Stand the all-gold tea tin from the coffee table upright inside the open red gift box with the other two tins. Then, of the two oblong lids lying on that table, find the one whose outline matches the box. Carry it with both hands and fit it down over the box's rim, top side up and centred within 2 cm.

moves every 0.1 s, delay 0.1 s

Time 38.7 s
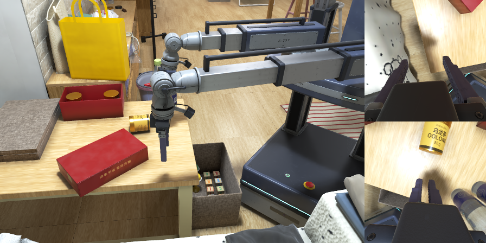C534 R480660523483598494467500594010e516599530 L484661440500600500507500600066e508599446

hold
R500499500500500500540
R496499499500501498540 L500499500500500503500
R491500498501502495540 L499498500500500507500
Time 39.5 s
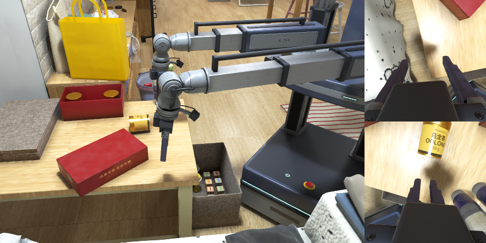C534 R474661522494600497470501595021e503599527 L483661440486599501507500600066e516599445

R476497495504504486540 L497489500501500517500
R476495495504504486540 L497487499501500517500
R476494495504504486500 L497485500501500517500
R476492496504504487500 L496483500501500516500
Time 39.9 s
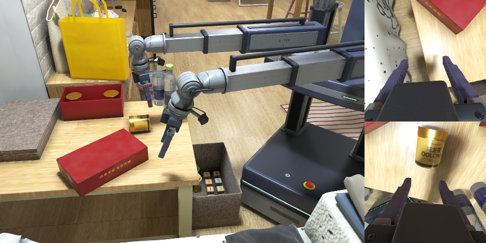C534 R464661520515599501476502597057e479599523 L481657440463593503507500600066e529599445

R479491496504504488500 L497483500500500515500
R483491496504503490500 L498485500500500512500
R488493497503502493500 L499487500500500509500
R492494499502501495500 L499491500501500506500
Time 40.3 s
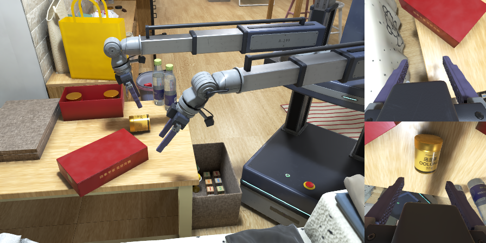C534 R454658518532594506482500598079e459599519 L480651440445583504507500600066e539599445

R496496500 L500494500
L501497499500500501500
hold
hold
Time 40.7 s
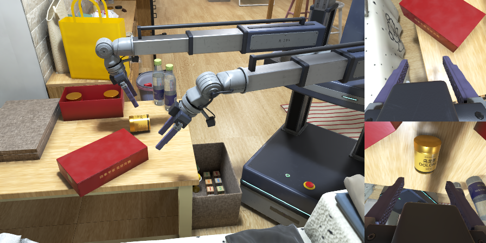C534 R452657518537593507483500598079e454599518 L479649440440580504507500600066e541599445

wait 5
R500500500 L501500500
R500505500e499507501 L501505500e501507500
R501513500e499514501 L501512500e501514500
R501520499e501520501 L500520500e499520500
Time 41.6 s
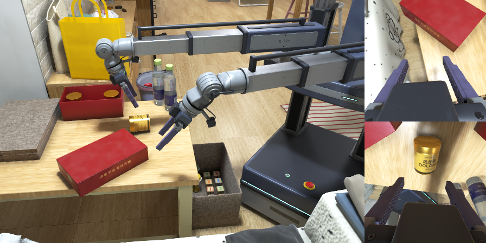C534 R452658518537593507483500598079e454600518 L480650440440580504507500600066e541600445

R501525499e503523501 L500525500e497523500
R500528500e504523501 L501528500e496523500
R501528500e503523502 L501527500e498523500
R501525500e501522501 L501524500500500502500e499522500
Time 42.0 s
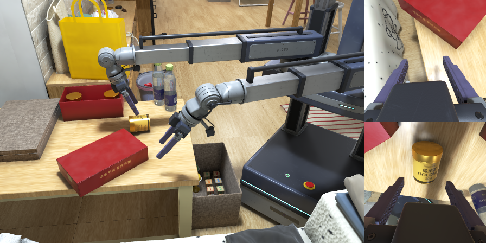C534 R452668518535593506483500598079e455609518 L480660440441581504507500600066e540609445

R501525500e500522501 L501524500e500522500
R500525500e500522501 L501524500e500522500
R501526500e500523501 L500525500e499523500
R501526500e501522501 L500525500e499522500
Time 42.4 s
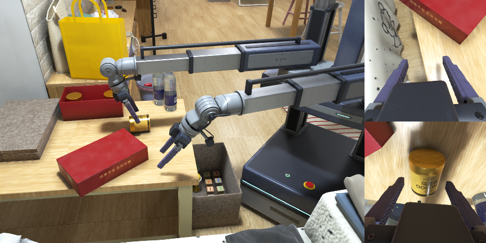C534 R452678518535593506483500598079e455619518 L480670440441581504507500600066e540619445

R501525500e500523501 L501524500e500523500
R500520499e496522500 L501520499e503522500
R500513499e496516500 L501512499e503516499
hold
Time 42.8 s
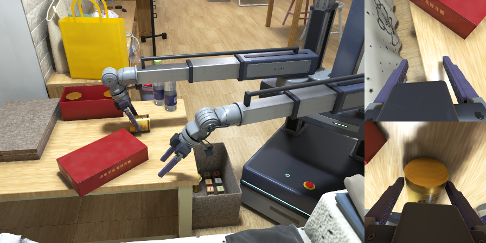C534 R452687518536593507483500598079e454629518 L480679440441580504507500600066e541629445

R501498500
hold
hold
R500499500500501500494 L500499500
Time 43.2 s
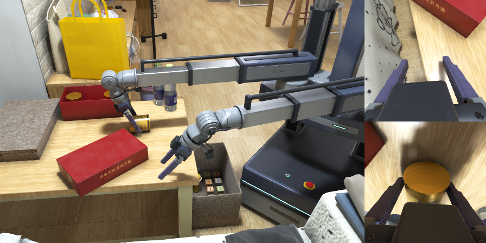C534 R452689518537593507483500598079e454630518 L480681440440580504507500600066e541630445

hold
hold
R501498500
hold
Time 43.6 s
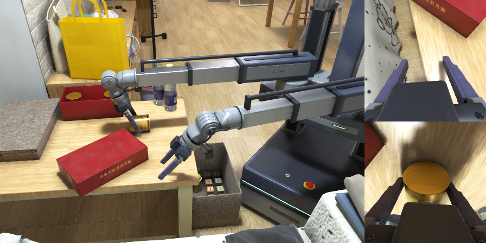C534 R452689518537593506483500599077e454631518 L480681440440580504507500600066e541631445

R501498500500500500494
hold
R500498500500500500494
hold
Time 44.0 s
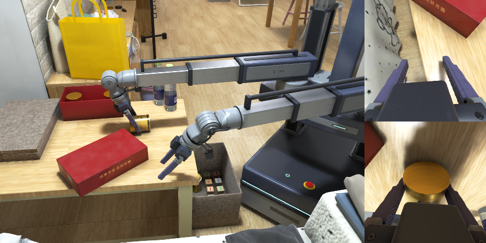C534 R452689518537593506483500599068e454631518 L480681440440580504507500600066e541631445

R500498500500500500494
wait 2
R501497500 L501497500
R501492500e501493500 L501492500e500493500
R501483500e500485500 L501483500e500485500
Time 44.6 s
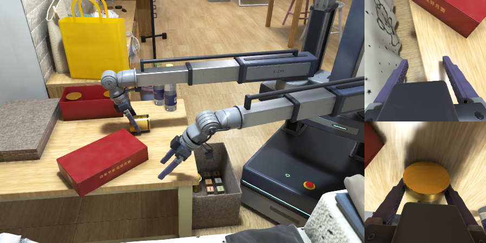C534 R452689518537593506483500599067e454630518 L480680440440580504507500600066e541630445

R500475500e499479500 L500475500e501479500
R500471500e498477500 L500472500e502477500
R500472500e498477500 L501473500e501477500
R501477500e502478500 L501477500e499478500
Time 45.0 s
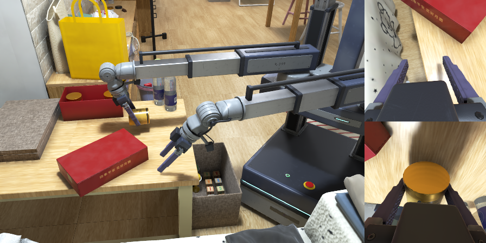C534 R452679518538592506483500599067e453622518 L479671440439579504507500600066e541622445

R501484500e503486500 L501485500e499486500
hold
hold
hold
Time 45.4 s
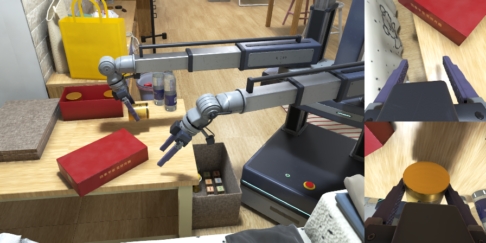C534 R452675518537593506483500599067e454616518 L480666440440580504507500600066e541616445

hold
R500501499499500504500 L500497500500500502500
R500504499498500508500 L500495500500500503500
R500506500498500512500 L500493499500500504500
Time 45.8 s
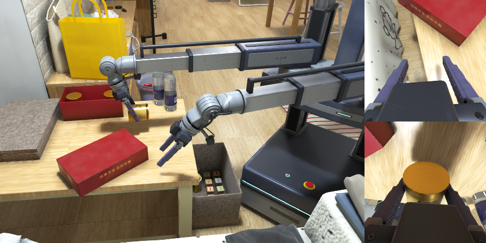C534 R452676518534594506483500599067e455616518 L479666440439579504507500600066e542616445

R499506500498500514500 L500491499501500506500
R499506500497500516500 L499489500501500507500
R499504499496500518500 L499489500500500507500
R499502500496500519500 L499488500500500507500
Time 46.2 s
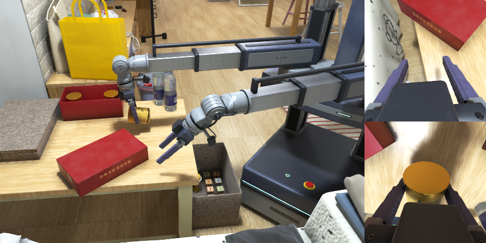C534 R451679518513599502483500599067e466616520 L479663440433574505507500600066e545616445

R499499500497500519500 L500488500500500507500
R499496499497500519500 L500488500500500507500
R498493499497500519500 L499487500501500507500
R499490499496500519500 L499487500501500507500
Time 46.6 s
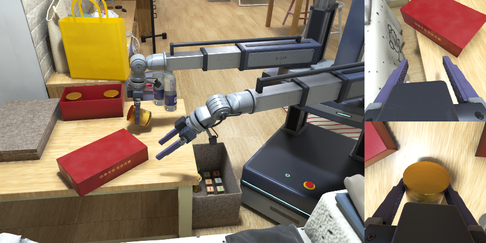C534 R450679518485599498483500599067e483616523 L479658440426567505506500600066e549616445

R499487500496500519500 L500487500500500507500
R499485500497500518500 L500486500500500507500
R499482500497500518500 L500486500500500507500
R499480499497500519500 L499486500501500507500
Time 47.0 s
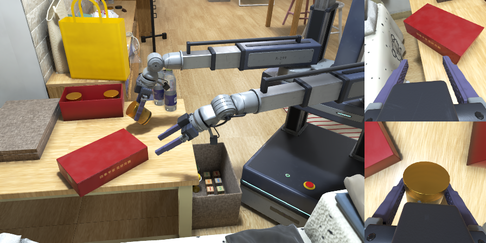C534 R450674518459591493483500599067e498616525 L478653440419559505507500600066e552616445

R500477499497500519500 L499486500501500507500
R500475499497500519500 L500486499500500507500
R500473500496500518500 L500485500500500507500
R500470500496500519500 L500485500501500508500
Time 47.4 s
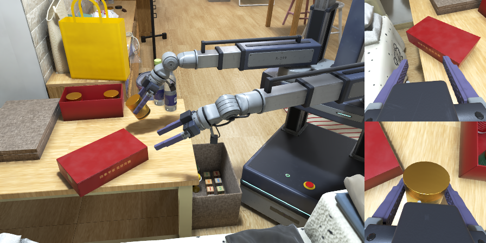C534 R449664518436576489483500599067e512616527 L478648440414550506507500600066e555616445

R500468500497500519500 L500485500501500507500
R500466499497500519500 L500485499500500507500
R500465499496500518500 L500485499500500507500
R501467500497500517500 L500487500500500506500
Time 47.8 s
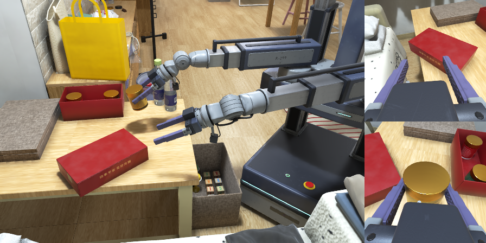C534 R449651518418556486483500599067e524616529 L477642440409541506507500600066e558616445

R501471500498500514500 L500488500500500505500
R501478500498500511500 L500491500500500504500
R501484500499500507500 L500493499500500503500
R501491500499500504500
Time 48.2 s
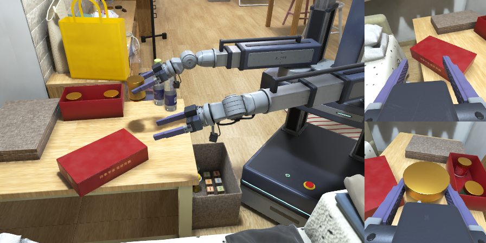C534 R449641518409539485484500599067e530616530 L477638440407535506506500600066e559616445

L501498500
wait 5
R500499500
hold
hold
hold
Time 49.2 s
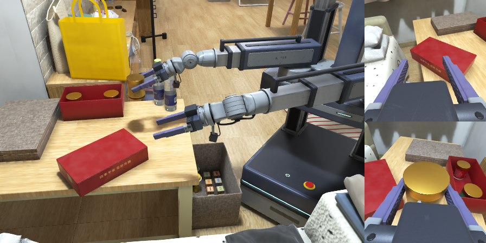C534 R449640518409537485484500599067e531616531 L477638440406534506507500600066e560616445

R501500499 L500500500
R501505499e500506500 L500504500e500506500
R500511499e500512500 L501511500e500512500
R500517500e499518501 L501517500e500518500
R500522500e499521501 L501523499e499521500
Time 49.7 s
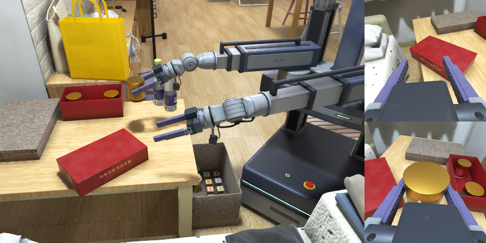C534 R449644518409537485483500599067e531619531 L477641441406534506507500600066e559619445

R501527500e499523500 L500527499e498523500
R501528500e498523500 L500528500e498523500
R501525500e499522500 L501525500e499522500
R501525500e499522500 L501524500e500522500
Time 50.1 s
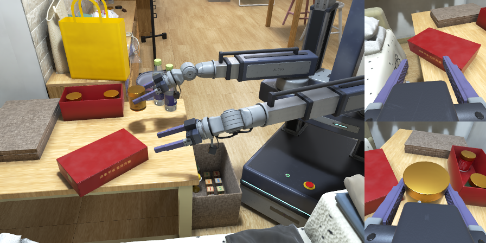C534 R449654518409539485484500599067e531629531 L477652441407536506507500600066e559629445

R501524499e499522500 L501523499e500522500
R500524499e499523500 L500524500e499523500
R500523500500500502500e499523500 L500523500e500523500
R500523500e500523501 L500523500e500523500
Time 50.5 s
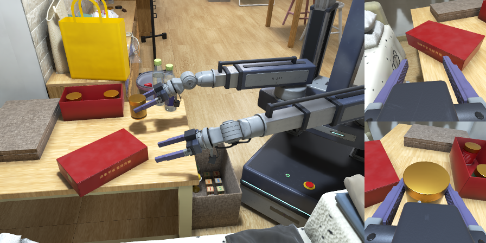C534 R449664518409539485483500599067e531638531 L477662440407536506507500600066e559638445

R501524500e500523501 L501525500e500523500
R501524500e500522500 L501525499e500522500
R501524500e500523500 L501524500e500523500
R500522499e500522500 L500522500e500522500
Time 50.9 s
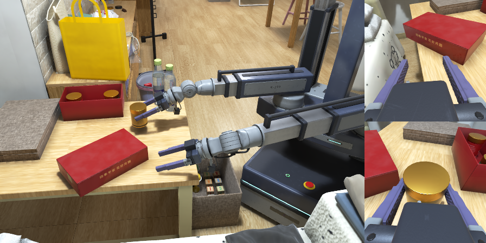C534 R449675518409539485483500599067e531649531 L477672440407536506507500600066e559649445

R500517499e501522501 L500517500e501522500
R501512500e501516501 L500512499e501516499
hold
hold
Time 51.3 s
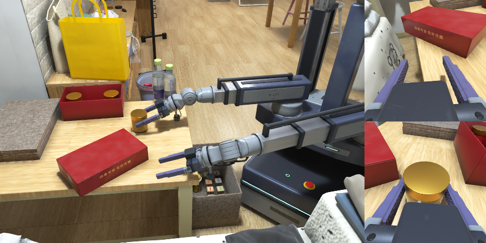C534 R449681518409537485483500599067e531657531 L477679440406534506507500600066e559657445

hold
hold
R500499499500500500513
hold
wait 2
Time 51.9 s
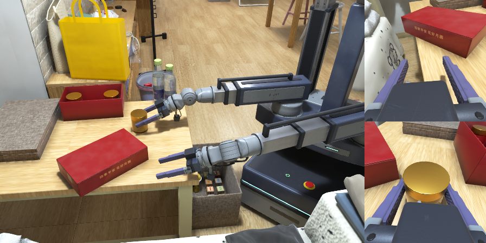C534 R449681518409538485483500599067e531658531 L477679440406534506507500600066e559658445

hold
L501499500
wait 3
R501497500 L500498500
R501494500e500496501 L500494500e500496500
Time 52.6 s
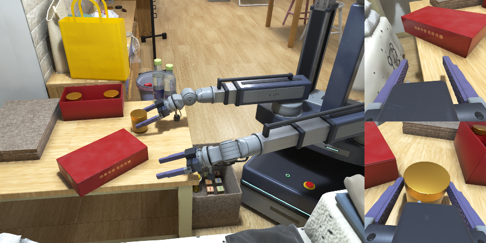C534 R449681518409538485483500599080e531658531 L477679440406534506507500600066e560658445

R500489500e500490501 L500489500e500490500
R500483500e499484501 L501483500e500484500
R500478500e500481501 L501479500e500481500
R501473500e501478501 L500474500e501478500
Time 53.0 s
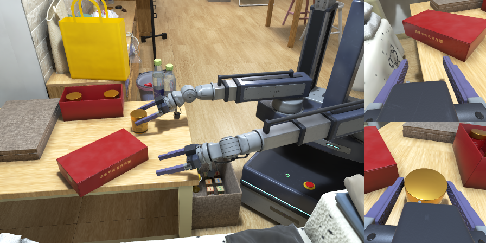C534 R449677518409538485483500599080e531654531 L477674440406534506507500600066e559654445

R501469500e502477501 L500470500e501477500
R500471500e501478501 L501471500e501478500
R500472500e500478500 L501472499e501478500
R500474499e500477500 L500473499e500477499
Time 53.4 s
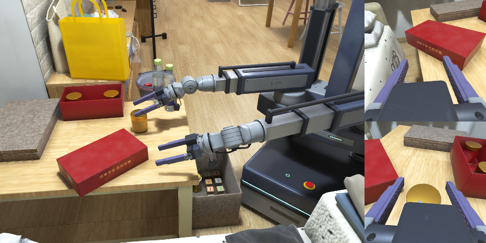C534 R449666518408536485483500599080e531644531 L477663441406533506507500600066e560644445

R501473499e501478500 L500473500e500478500
R501473500e501477501 L500473500e500477500
R501474500e500478501 L501474500e500478500
R500473500e500478501 L501473499e501478500
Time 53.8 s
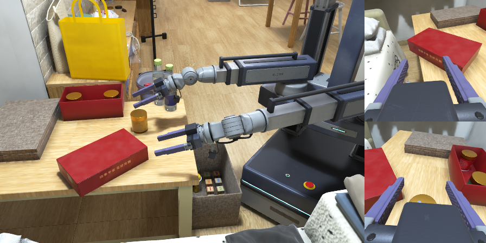C534 R449656518408536485483500599080e532634531 L477653440406532506507500600066e560634445

R500473499e500478500 L501473500e500478500
R500473500e500478500 L500473500e500478500
R501474500e500478501 L500475500e500478500
R501473500e501477501 L500474499e500477500
